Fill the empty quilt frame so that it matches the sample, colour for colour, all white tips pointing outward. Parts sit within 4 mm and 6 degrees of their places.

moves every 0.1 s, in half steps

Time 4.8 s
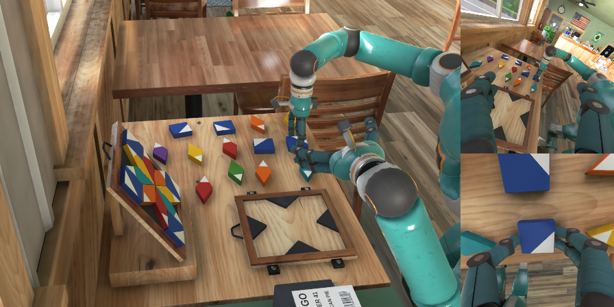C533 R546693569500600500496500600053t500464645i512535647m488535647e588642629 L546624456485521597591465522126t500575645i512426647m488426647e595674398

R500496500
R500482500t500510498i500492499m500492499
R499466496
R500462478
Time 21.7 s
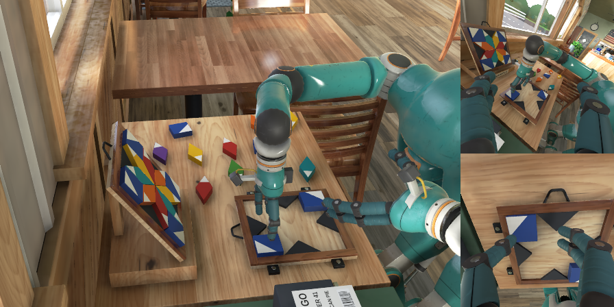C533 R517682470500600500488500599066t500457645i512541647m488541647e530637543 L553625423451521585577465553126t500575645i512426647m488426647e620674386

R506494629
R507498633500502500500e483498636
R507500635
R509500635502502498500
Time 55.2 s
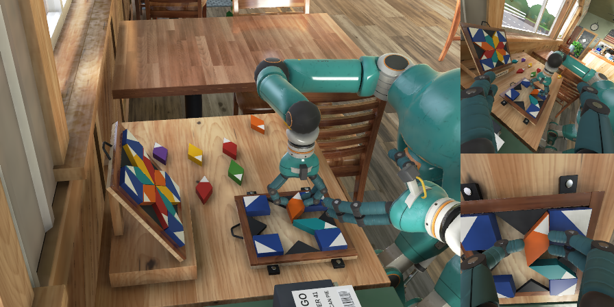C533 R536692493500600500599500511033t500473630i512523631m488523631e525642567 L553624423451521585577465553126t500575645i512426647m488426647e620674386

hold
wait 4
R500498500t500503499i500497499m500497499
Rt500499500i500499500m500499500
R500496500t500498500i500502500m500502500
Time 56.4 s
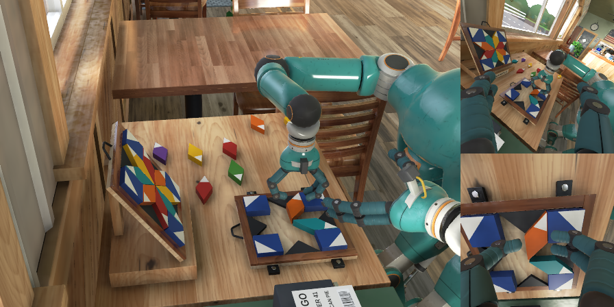C533 R536688494500600500599500511043t500468630i512529631m488529631e525640567 L553624423451521585577465553126t500575645i512426647m488426647e620674386

R475488541
R457496573500504500500
R443498598500506500500
R435500610500508500500
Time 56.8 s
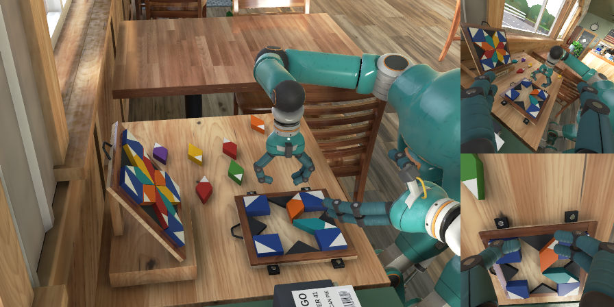C533 R529686506500600500600500508047t500467630i512532631m488532631e527639583 L553625423451521585577465553126t500575645i512426647m488426647e620674386

R432500613500508500500
R432504615500508500500e535490601
R434506614500506500500e542486594
R434508612500506500500e541488578
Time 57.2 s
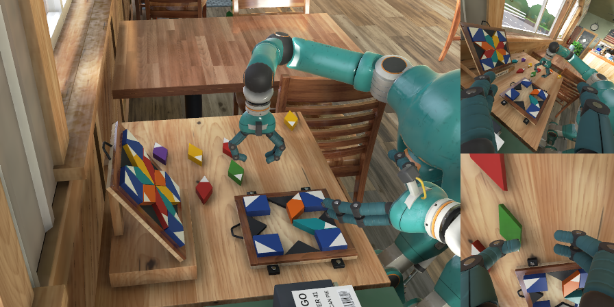C533 R512687535501600500600499502048t500467630i512532631m488532631e534638605 L553625423451521585577465553126t500575645i512426647m488426647e620675386

R435508608500508502500
R445514596502508500500
R454508578
R469506551500502502500
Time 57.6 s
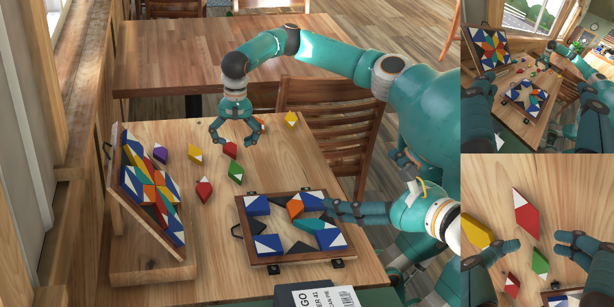C533 R501688554501600500600499498048t500467630i512532631m488532631e541636617 L553624423451521585577465553126t500575645i512426647m488426647e620674386

R483504528500502502500
R492502512
R498500502
hold
hold
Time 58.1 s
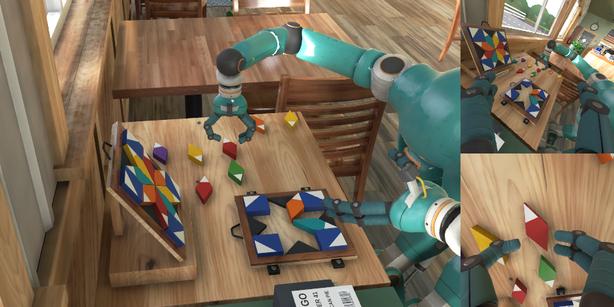C533 R497689560500600500600500497048t500467630i512532631m488532631e543636619 L553624423451521585577465553126t500575645i512426647m488426647e620674386

hold
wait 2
R500512502500502500500
R501526504500506500500
R501530504
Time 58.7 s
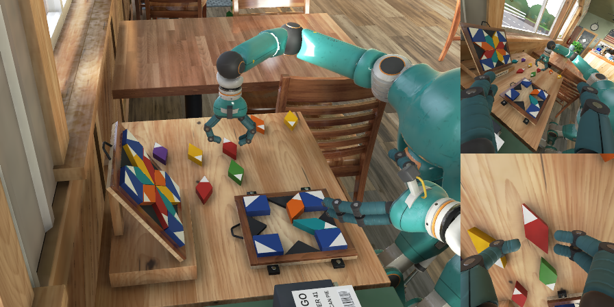C533 R498692560500600500600500495048t500467630i512532631m488532631e543637619 L553624423451521585577465553126t500575645i512426647m488426647e620674386

R500524500
R500516500
R500508500t500503500i500496500m500496500
Rt500504500
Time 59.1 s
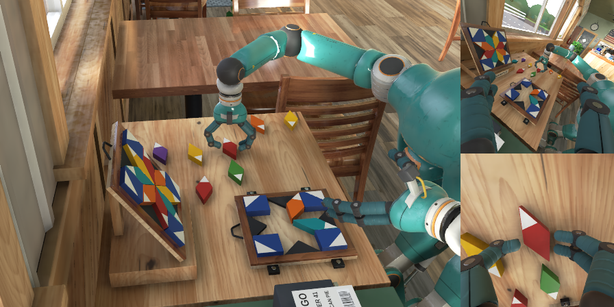C533 R498695560500600500600500494047t500467630i512532631m488532631e543638619 L553624423451521585577465553126t500575645i512426647m488426647e620674386

Rm500495500
Rt500506500i500495500m500495500
R500500500t500505500i500495500m500495500
Ri500495500m500495500
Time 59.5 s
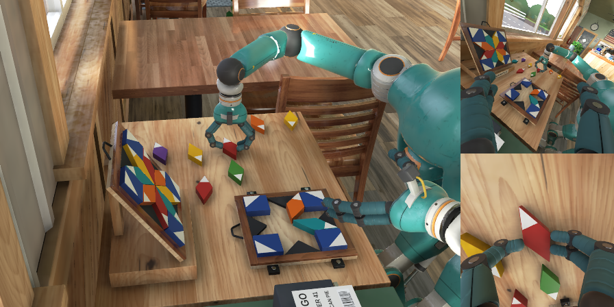C533 R498695560500600500600500494035t500473630i512526631m488526631e543638619 L553624423451521585577465553126t500575645i512426647m488426647e620674386

Rt500498500i500495500m500499500
Rt500500499i500499499m500498499
Rt500502498i500498498m500498498
Rm500498499
R500498500t500504499i500498499m500497499
R500482500i500498500
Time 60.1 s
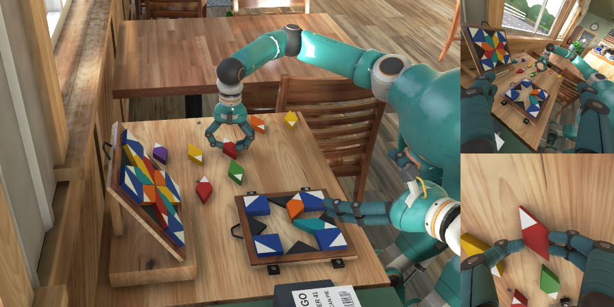C533 R498695560500600500600500494033t500473629i512524630m488524630e543638619 L553624423451521585577465553126t500575645i512426647m488426647e620674386

R501466496t500504499
R508462478500498500500i500497499m500496499
R518466454500496500500t500505498i500496499m500495499
R532474421500494500500t500506498
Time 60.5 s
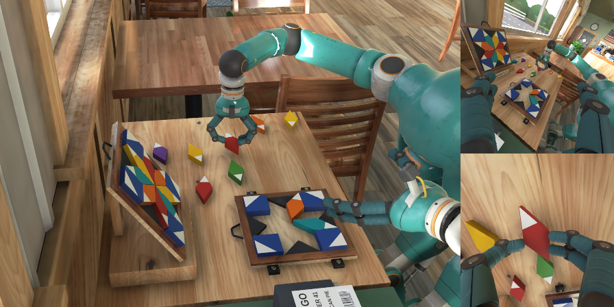C533 R499689557500600500600500495033t500473629i512524630m488524630e541637617 L553624423451521585577465553126t500575645i512426647m488426647e620674386

R544482396500492500500e460502440
R549490381500492502500e455502421
R550496377501492504500e455508411
R550500375499490506500e460508406
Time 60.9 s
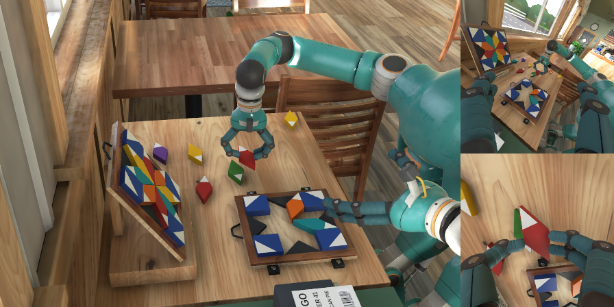C533 R510685530498600500600502502033t500474630i512524631m488524631e532638601 L553625423451521585577465553126t500575645i512426647m488426647e620675386

R550502375498490509500
R550502377498492511500
R549506383500492510500
R544504396500492510500
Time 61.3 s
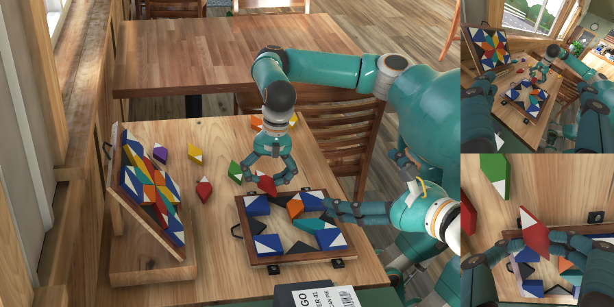C533 R521686503491600500599509509033t500474630i512524631m488524631e526639577 L553624423451521585577465553126t500575645i512426647m488426647e620674386

R535502416498494509500
R522500445497496505500
R513502469498498502500
R504502489
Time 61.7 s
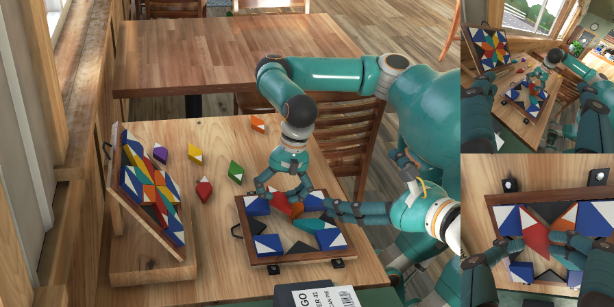C533 R526686490486599499598514512033t500474630i512524631m488524631e526639564 L553624423451521585577465553126t500575645i512426647m488426647e620674386

R502500498
hold
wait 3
R498504500
R498508500
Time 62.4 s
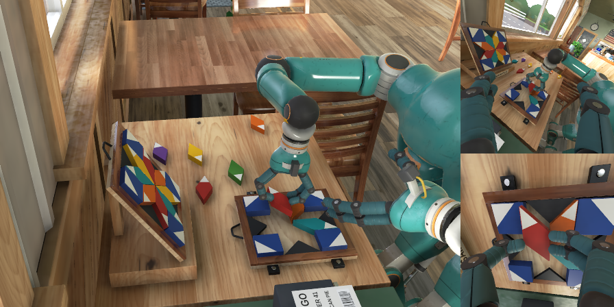C533 R526687489486599498598514512033t500474630i512524631m488524631e526639563 L553624423451521585577465553126t500575645i512426647m488426647e620674386

R500510500
R502508500
R504506499
R504506501
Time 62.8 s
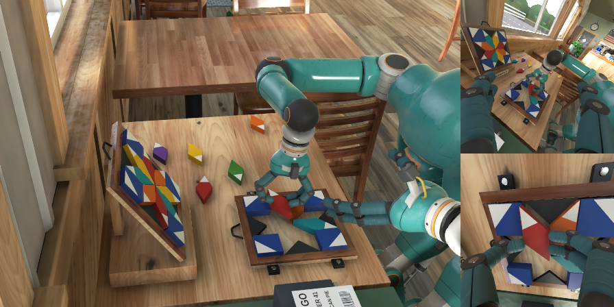C533 R526688489486599498598514512033t500474630i512524631m488524631e526640563 L553624423451521585577465553126t500575645i512426647m488426647e620674386

R502508502
R498506500501500494500
R495504497502498479500
R493506497503498473500
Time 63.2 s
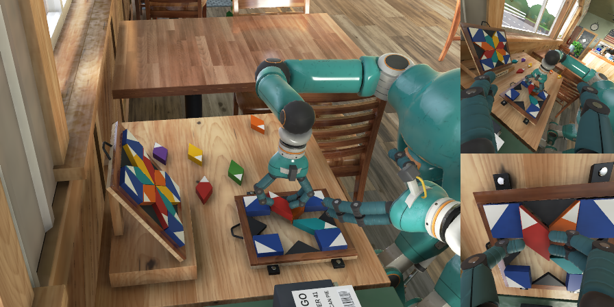C533 R526690489493600499599507512033t500474630i512524631m488524631e526642563 L553624423451521585577465553126t500575645i512426647m488426647e620674386

R496510499
R498510500
R501506504
R501504506
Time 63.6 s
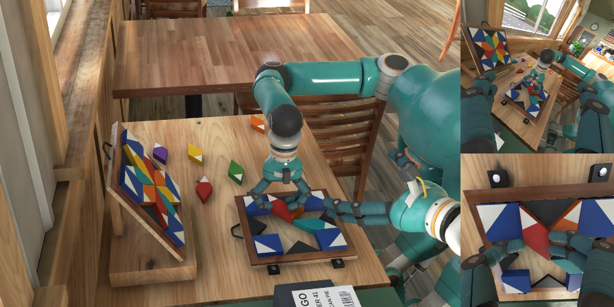C533 R526692489500600500599500513033t500474630i512524631m488524631e526643563 L553624423451521585577465553126t500575645i512426647m488426647e620674386

hold
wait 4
Rt500504498i500497499m500496498
R500498500t500501500i500499500m500499500
R500496500t500499500i500501500m500501500
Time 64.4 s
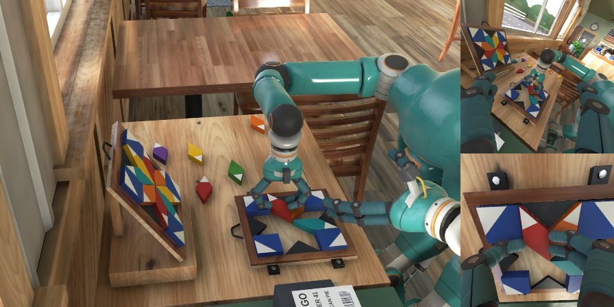C533 R526692490500600500599500513033t500473630i512524631m488524631e525643564 L553624423451521585577465553126t500575645i512426647m488426647e620674386

R500492500t500497500i500503500m500503500
R500480500t500496500i500504500m500504500
R499468504t500494500i500507500m500507500
R498474523500502500500
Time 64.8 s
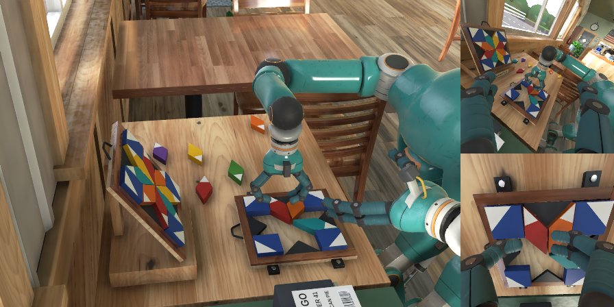C533 R526687491500600500599500513043t500469630i512529631m488529631e526641564 L553624423451521585577465553126t500575645i512426647m488426647e620674386

R497488549
R493498585500504500500
R491498614e510490610
R489498628500506500500
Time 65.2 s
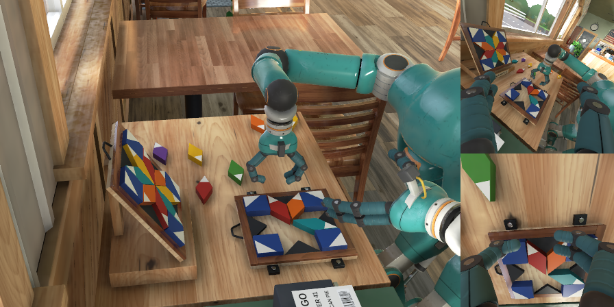C533 R524686511499600499600501510047t500467630i512531631m488531631e526640581 L553624423451521585577465553126t500575645i512426647m488426647e620674386

R490500632502506498500
R490502632502506498500
R490500632
R490500632500504500500
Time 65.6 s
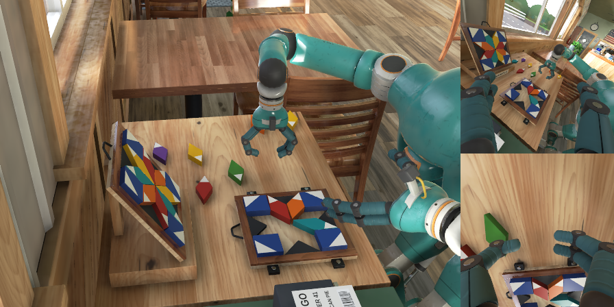C533 R522686537500600499600500506047t500467630i512532631m488531631e536637609 L553625423451521585577465553126t500575645i512426647m488426647e620674386

R491500634502506500500
R490504632502506500500
R490506632502506500500
R490508630500506500500
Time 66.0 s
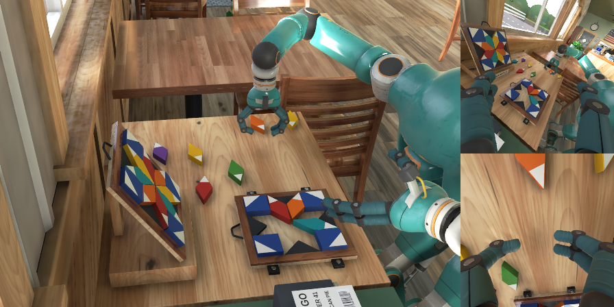C533 R520687569500600500600500501047t500467630i512532631m488531631e556629631 L553624423451521585577465553126t500575645i512426647m488426647e620674386

R489510626
R490508610500504500500
R492506589502504500500e556472518
R495506560e537484511
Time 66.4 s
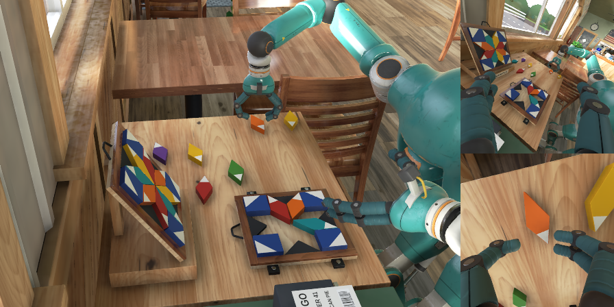C533 R518688592500600500600500499047t500467630i512532631m488531631e574619639 L553625423451521585577465553126t500575645i512426647m488426647e620674386

R498504533e520494507
R499502514500502500500
hold
hold
hold
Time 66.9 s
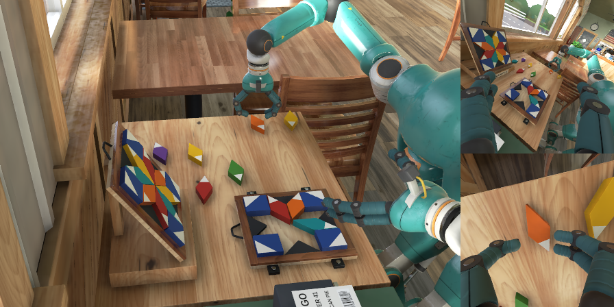C533 R518689595500600500600500498047t500467630i512532631m488531631e576619640 L553624423451521585577465553126t500575645i512426647m488426647e620674386

hold
R504514499500502500500
R506526499
R504528499500502500500
